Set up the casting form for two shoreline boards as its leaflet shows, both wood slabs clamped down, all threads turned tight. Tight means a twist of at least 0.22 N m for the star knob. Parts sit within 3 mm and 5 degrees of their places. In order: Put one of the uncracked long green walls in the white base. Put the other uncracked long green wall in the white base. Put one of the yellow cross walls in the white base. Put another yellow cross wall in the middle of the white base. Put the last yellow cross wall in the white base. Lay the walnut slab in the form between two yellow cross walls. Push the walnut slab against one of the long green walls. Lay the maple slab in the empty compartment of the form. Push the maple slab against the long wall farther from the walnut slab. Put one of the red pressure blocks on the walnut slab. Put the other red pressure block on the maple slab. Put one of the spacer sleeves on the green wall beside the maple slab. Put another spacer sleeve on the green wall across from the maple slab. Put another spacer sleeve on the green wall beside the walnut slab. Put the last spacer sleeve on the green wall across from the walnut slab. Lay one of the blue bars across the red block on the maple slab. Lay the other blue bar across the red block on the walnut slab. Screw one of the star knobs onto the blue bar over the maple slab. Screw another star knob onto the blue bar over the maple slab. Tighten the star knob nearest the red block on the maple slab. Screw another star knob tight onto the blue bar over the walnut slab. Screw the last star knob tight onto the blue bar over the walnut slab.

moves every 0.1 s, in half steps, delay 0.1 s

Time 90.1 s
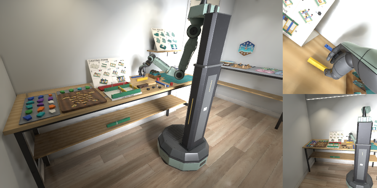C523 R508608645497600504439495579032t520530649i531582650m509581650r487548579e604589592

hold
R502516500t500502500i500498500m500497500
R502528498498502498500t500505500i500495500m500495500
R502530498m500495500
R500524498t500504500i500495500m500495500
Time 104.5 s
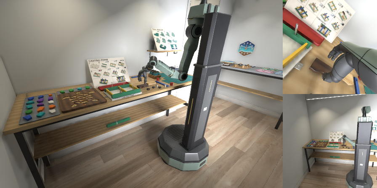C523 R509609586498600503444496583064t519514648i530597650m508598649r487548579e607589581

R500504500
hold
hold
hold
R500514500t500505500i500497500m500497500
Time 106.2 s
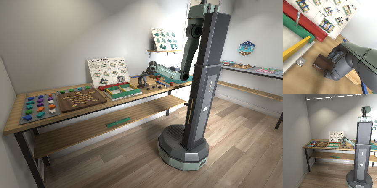C523 R509618586498600503444496582043t520524649i530586650m508585650r487548579e610590582

R495462497t502524495i499489498m499493497r500500497
R486440489t502532492i499485497m499489496r500500496
R471424475m499488496
R453434460i499483496m500486496r500500497
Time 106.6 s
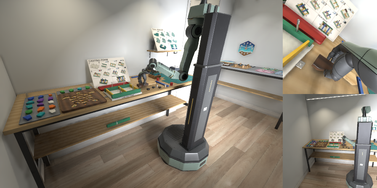C523 R508610585497600503444496582039t520527648i530585650m508585649r487548577e606589581

R437454447t503529492r500500497
R427472441r500500497
R427484439r500501497
R427490437r500501497
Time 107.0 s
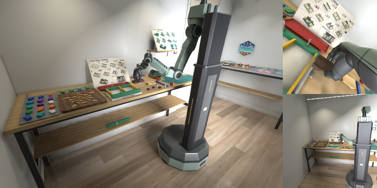C523 R495599574498600504444496583038t519527648i531584650m509584649r487548573e588584574

R425490437500498502500
R425490437r499501497
R427490437
R427490437
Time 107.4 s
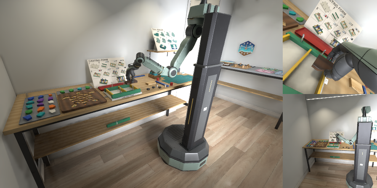C523 R478597560498600504443496582038t519527648i531584650m509584649r487550570e573575565

R425490439t504530491r500502499
R427494441
R432498442
R441508450
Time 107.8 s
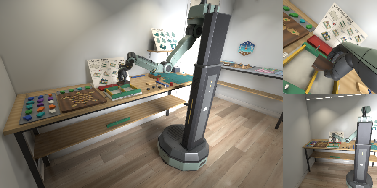C523 R461596546498600504443495582038t519527648i531584650m509584649r486552568e558563556

R453522460
R461530467
R473532479
R486534491
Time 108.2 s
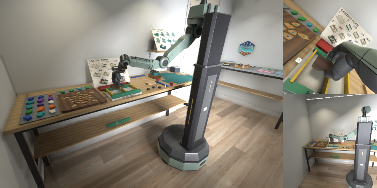C523 R450600536498600504443495582038t519527648i531584650m509584649r486552567e549550549

R496526499
R500510500
R500502500t505529492i497484496
R500502500
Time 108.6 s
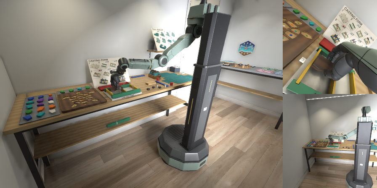C523 R448605535498600504443495582038t519527648i531584650m509584649r486552567e548548548

hold
hold
R499502504
R499506504
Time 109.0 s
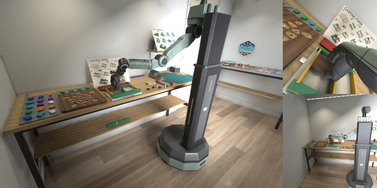C523 R448605535498600504443495582038t521527649i530585650m508584649r486552567e548548548

R498510502
R500512500
R500512500
R500510500
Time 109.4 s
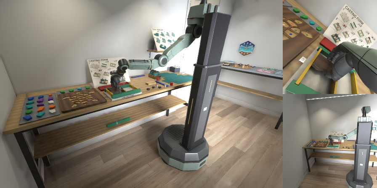C523 R448607535498600504443496582038t521527649i530585650m508584649r486552567e547548548

hold
Rt502530492
R500500500
hold
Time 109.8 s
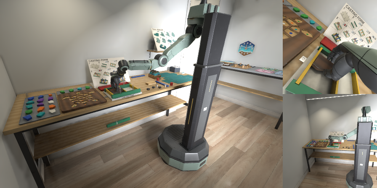C523 R448609535498600504443495582038t521527649i530585650m508584649r486552567e547548548

R500502500
R500512500
R500524500
R500524500
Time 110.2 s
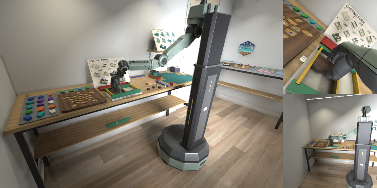C523 R448611535498600504443495582038t520527649i530584650m508584649r486552567e547547548

R500518500
R502512500
R502514502
hold
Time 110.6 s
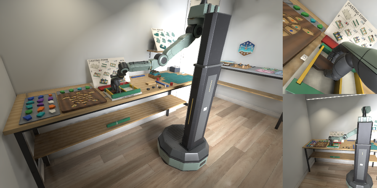C523 R448613535497600503443496582038t520527649i530585650m508584650r486552567e547546548

hold
R502510500500498500500
R502508500500494500500
R502506500502494500500
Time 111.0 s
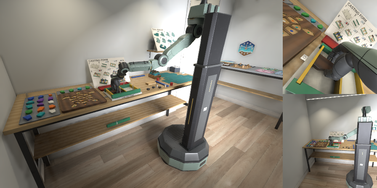C523 R448613535497600503442496581038t520527649i530585650m508584650r486552567e547547549

R502506500502494500500
hold
R502506502
hold
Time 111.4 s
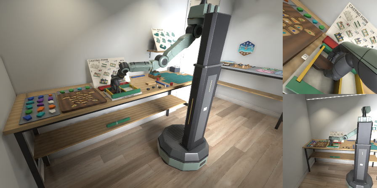C523 R448613535497600503439496579038t520527649i530585650m508584650r486552567e548549549

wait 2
Rt501515497i500492498m500493498
R502504502t500499500i500499500m500499500
Ri500501500m500501500
hold
R502502500t500501500i500501500m500501500
Rt500500499i500501500m500501500
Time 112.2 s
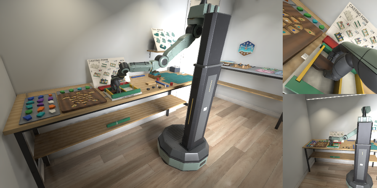C523 R448613535497600503439495579042t520525649i530586650m508585650r486552567e549550549

Rt500496500i500505500m500505500r500500501
R500498500t500492500i500509500m500510500r500498505
R502496498509498506500t499493500i500507500m500507500r500499506
R503494495519498515500t499497500i500503500r500499506
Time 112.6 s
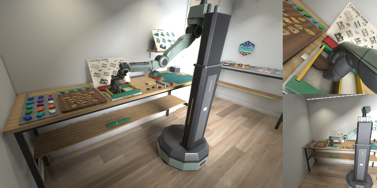C523 R448613535495600506439492579056t520518649i530594650m509594650r486550572e549550549

R505494495526500519500r500499506
R505494495529498521500r500498505
R501494496525490522500r500498504
R498496498520482519500r500499503
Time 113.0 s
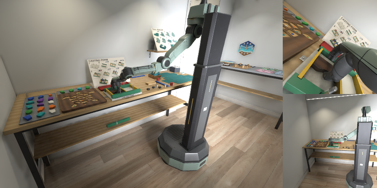C523 R448611535481595523440470574057t519518649i530594650m509594650r486549578e553552545

R494498503512472512500
R493500505505466505500
R491500508500464502500
R489500508500464502500
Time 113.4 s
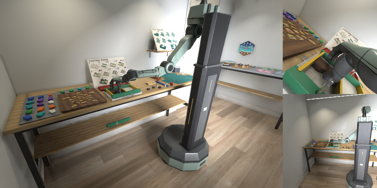C523 R446611535469592525428460557057t519518649i530594650m509594650r486548580e561562549

R489500508500464502500
R489500506500464500500
R487500507498464500500
R487500507498464500500
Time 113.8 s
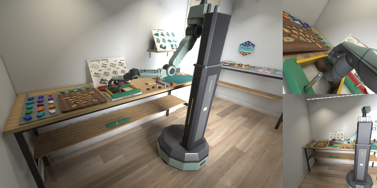C523 R443611536463592516415460535057t519518649i530594650m509594650r486548580e568571558

R487502509498464500500
R487502509498462500500
R487500507498462500500
R489500506498464500500
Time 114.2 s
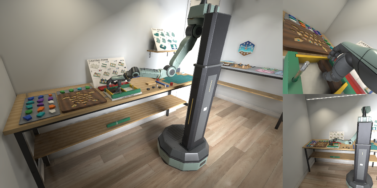C523 R440611537460592504409460509057t519518649i530594650m509594650r486548580e571575566

R489500506500468500500
R491498506500472502500
R498498498498484500500t500501500
R506500491
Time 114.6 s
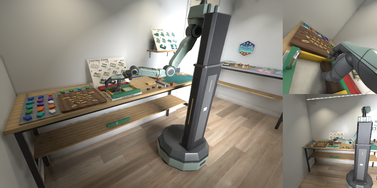C523 R438611538460591496409460488058t521517649i530594650m509594650r486548580e571576571

R506500491t498502500
R505502493
hold
hold
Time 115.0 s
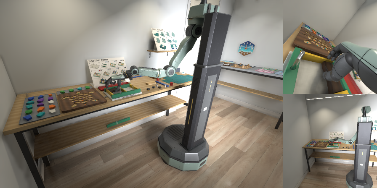C523 R439611536460592495409460488056t519519649i530594650m509594650r486548580e571576571

hold
R502480502t500496500i500503500m500503500
R507456505t500493500i500507500m500507500
R520434517502506498500
R538428529501514496500t501495500
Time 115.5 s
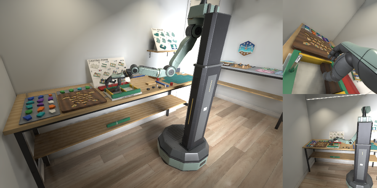C523 R440606536460592495409460488062t519516649i530597650m509597650r486548580e572576571

R557444544503520493500
R572470557504524491500
R579492562504526491500
R580502564504528489500
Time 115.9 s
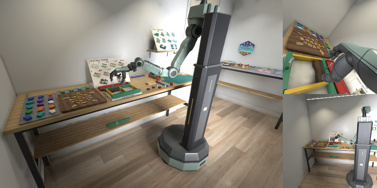C523 R452594546464593502407464500070t520511649i530601650m509601650r486548580e579580573

R580506564504528489500
R580506564502528489500
R580506564502528487500
R580506566502528487500
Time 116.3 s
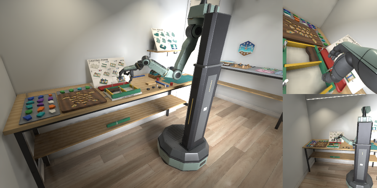C523 R470595561471595510407470519071t520511649i530601650m509601650r486548580e591585576

R580506566502528487500
R580506566502528487500
R580506566502528487500
R581506568502528487500
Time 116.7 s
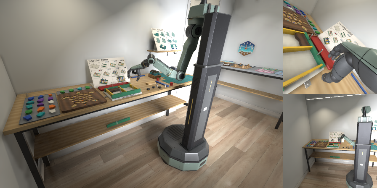C523 R488596575482597515410477538071t520511649i530601650m509601650r486548580e600588579

R581506568500528490500
R580506566498528490500
R580506566498528488500
R581506568500528488500
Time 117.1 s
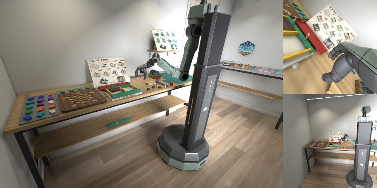C523 R506597590492598516419484556071t520511649i530601650m509601650r486548580e610590583

R579508568498528488500
R578512566498528488500
R573530563498526490500
R564546555498522492500
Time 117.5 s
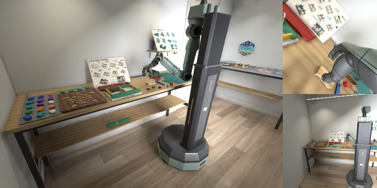C523 R524599605503599514432492572071t520511649i530601650m509601650r486548580e619590585

R541548535499514494500
R517542513499506496500
R503526504
R500512502
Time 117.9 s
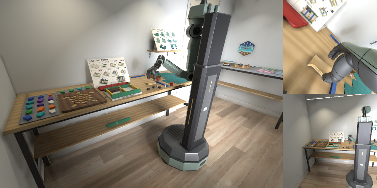C523 R534609613508599511440496580071t520511649i530601650m509601650r486548580e628590585

hold
hold
hold
hold
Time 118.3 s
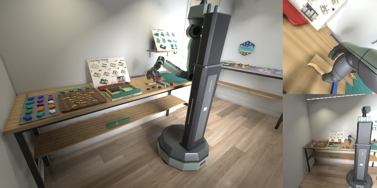C523 R534610613509599512440496580071t520511649i530601650m509601650r486548580e629590585

R500518500t500505500i500497500m500496500
R500534500500502500500t500506500i500495500m500495500
R500532500t500506500m500495500
R500524500t500504500i500495500m500495500
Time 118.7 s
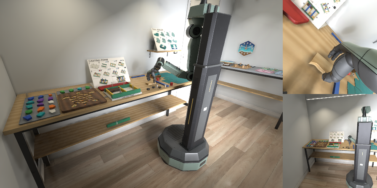C523 R534614613509599512440496580065t520515649i530598650m509598650r486548580e631590585

R500516500t500504500i500495500m500495500
R500510500i500495500m500495500
Rt500504500i500495500m500495500
Rt500504500i500495500m500495500
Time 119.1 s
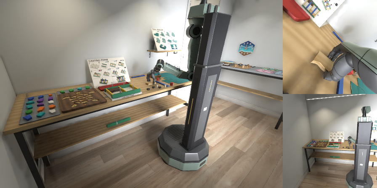C523 R534618613509599512440496580054t520519649i530592650m508592650r486548580e632590585

Rt499504500i500495500m500495500
Rt499499500i500495500m500499500
Rt500505499i500498499m500497499
Rt501518497i500493499m499492498r500500497
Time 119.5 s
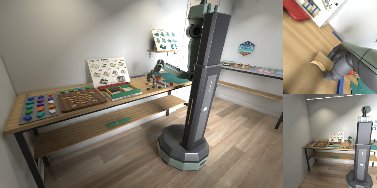C523 R534618613509599512440496580048t519521649i530588650m508588650r486548580e632590585

Rt503530493i499489497m499487496r500500496
R500498498500498500500t503531492i499486497m499486495
R495488493500490500500t503531492i498484496m499484495r500500496
R487480486500480500500
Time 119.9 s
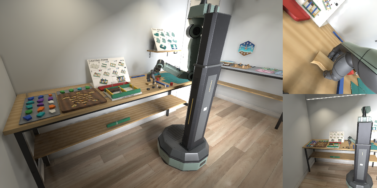C523 R534618613509599512440496580044t520524648i531587650m508588650r486548576e632590585

R480480480500470500500r500500497
R477482474500466500500r500501497
R477486474500464500500
R477490474500464502500r500501497
